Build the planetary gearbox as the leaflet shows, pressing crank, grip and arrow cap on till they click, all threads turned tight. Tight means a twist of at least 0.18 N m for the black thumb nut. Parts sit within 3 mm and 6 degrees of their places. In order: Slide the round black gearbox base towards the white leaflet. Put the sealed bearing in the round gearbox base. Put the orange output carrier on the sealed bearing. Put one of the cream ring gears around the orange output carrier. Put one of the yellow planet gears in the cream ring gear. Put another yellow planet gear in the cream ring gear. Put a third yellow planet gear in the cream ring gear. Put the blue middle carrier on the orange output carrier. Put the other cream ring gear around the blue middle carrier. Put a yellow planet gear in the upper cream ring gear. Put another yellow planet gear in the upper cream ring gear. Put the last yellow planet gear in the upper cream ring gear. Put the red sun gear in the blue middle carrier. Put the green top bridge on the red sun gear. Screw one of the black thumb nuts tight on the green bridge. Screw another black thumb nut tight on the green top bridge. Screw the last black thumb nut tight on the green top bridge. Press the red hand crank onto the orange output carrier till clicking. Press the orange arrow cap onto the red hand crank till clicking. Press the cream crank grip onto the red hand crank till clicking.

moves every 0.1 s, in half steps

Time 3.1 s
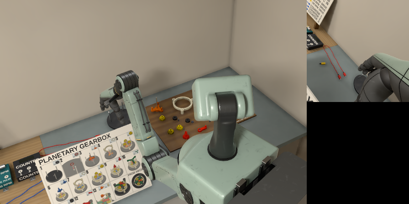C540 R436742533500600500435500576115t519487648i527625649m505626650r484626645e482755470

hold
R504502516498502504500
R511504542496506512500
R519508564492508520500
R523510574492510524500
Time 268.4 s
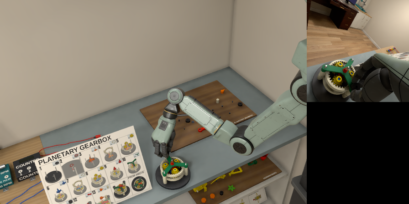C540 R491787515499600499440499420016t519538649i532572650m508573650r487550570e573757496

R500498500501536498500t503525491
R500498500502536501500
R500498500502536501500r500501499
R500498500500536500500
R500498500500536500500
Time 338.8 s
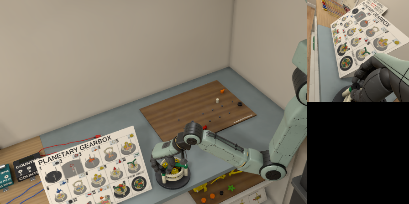C540 R487787489499600500407499536015t519539648i531572650m507573649r487552567e594767471

R500498500501536498500
R500498500501536498500
R499498502500534500500
R499498502500534500500
R499498502501536498500
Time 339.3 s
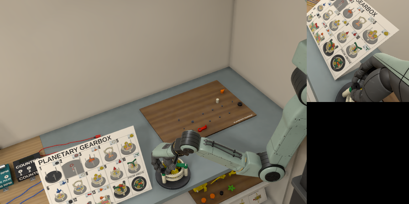C540 R487787489499600500424499565015t519539648i531572650m507573649r487552567e592767470

R499498502501536498500
R499498502500534500500
R500498503500534500500
R500498503501536498500
R499498502501536498500
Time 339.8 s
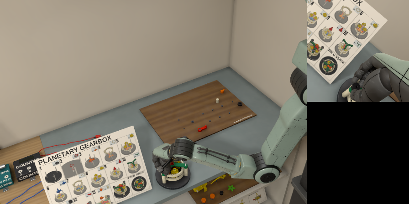C540 R487787489499600501451499587015t519539648i531572650m507573649r487552567e586765468

R500498503500532500500
R502498501498518499500
R500498503500506497500
hold
hold
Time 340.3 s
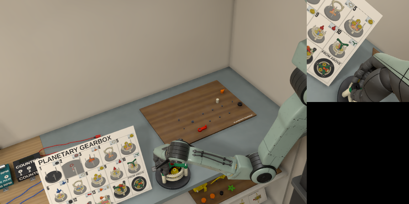C540 R487787489500600501462499592015t519539648i531572650m507573649r487552567e582764467

R500498503500514500500
R500498503500530500500
R500498503500536500500t506525491i497487495
R502498501500534500500
R502498501500520497500
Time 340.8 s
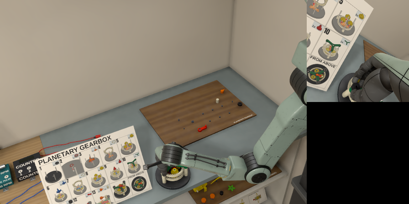C540 R487787489500600501487499599015t520539648i531572650m507573649r487552567e576762466

R500498503500506497500
hold
hold
R500500500500500500500
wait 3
R500500500500500500500
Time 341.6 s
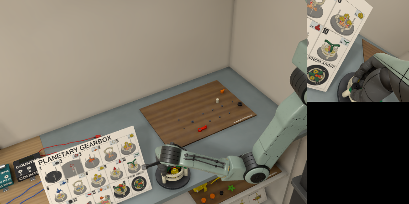C540 R487787489500600501488499599014t519539648i531572650m507573649r487552567e575762465

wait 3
Rt504517495i498490497m501494498
Rt501505499i499497499m500498499
Rt500499500i500501500m499500500
Rm500501500
Ri500501500m500501500
Rt501500500m500501500
Rt501497500i500503500m500503500
Rt501493500i500508500m501508500r500498504
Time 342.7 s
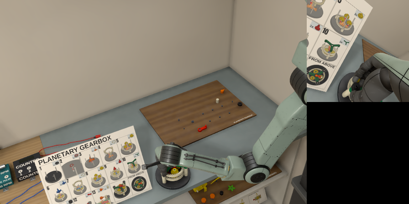C540 R487787489500600501488499599022t520535649i531576650m507577650r487552568e575762465

Rt500493500i500508500m501509500r500497507
Rt500496500i500505500m501505500r500497508
Ri500501500m500501500r500499507
Rm500499500r500500505
hold
